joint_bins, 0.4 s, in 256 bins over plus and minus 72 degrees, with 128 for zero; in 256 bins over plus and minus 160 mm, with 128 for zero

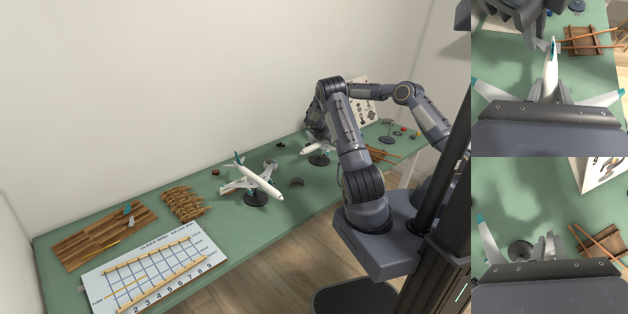R joints -14 67 -1 42 -19 71 20, 670 -76 116, 8 3 -100, -2 -100 -3, 19. L joints -16 52 -12 85 49 34 81, 597 -5 104, 26 -61 -74, -92 -39 0, 31. Torso joints 512. Base. Camera -574 780 848, 82 -21 -53, -25 -97 -1

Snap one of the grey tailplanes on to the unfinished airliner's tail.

128 128 128 128 128 128 128 69 127 128 127 128 127 128 129 126 128 128 128 128
